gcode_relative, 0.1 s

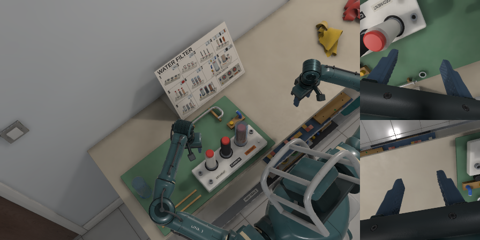R 361 -360 1062, 0 0 -100, 0 100 0, 54. L 504 126 1031, 1 -1 -100, 61 79 0, 70. Base. Camera -39 374 2393, 44 -20 -88, -62 -78 -13

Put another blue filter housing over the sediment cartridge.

T2 G91 G1 X5.3 Y23.3 Z-2.1 A0.1 B0.2 C3.5 S69.8
